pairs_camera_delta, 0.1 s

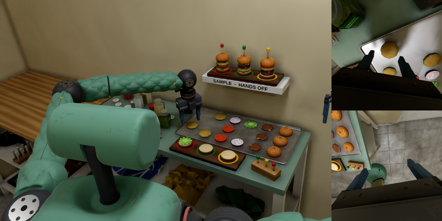R 571 35 972, 12 86 50, 88 13 -45, 110. L 117 43 1448, 12 86 49, 93 -27 24, 68. Camera 817, -12 -86 -49

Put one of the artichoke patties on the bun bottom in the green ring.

R: position x=+0 y=+0 z=+0 | L: position x=+2 y=-4 z=+9 rotation rx=+0.1 ry=+0.0 rz=-0.2
